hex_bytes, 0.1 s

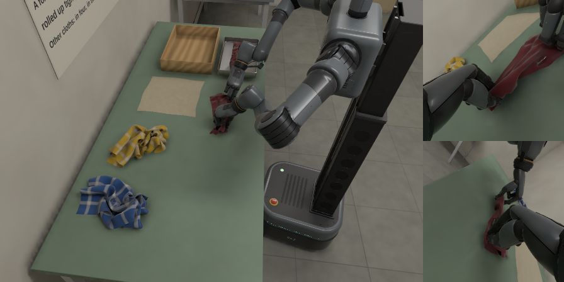R 99 940 1156, -27 96 -2, -27 -9 -96, 0, tips 17 42 123, 24 55 126, 6 51 124, -14 43 56. L 59 945 976, -1 100 0, 97 1 -26, 4, tips 16 -34 125, 24 -55 125, 6 -52 126, -14 -43 56. Base. Camera 963, 1 73 68, 100 -1 0

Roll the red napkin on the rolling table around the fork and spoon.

7FE7E17FC800800800FFF800800800800800800800800800800800800800800800800800800FFF800800800800800800800800800800800800800800800
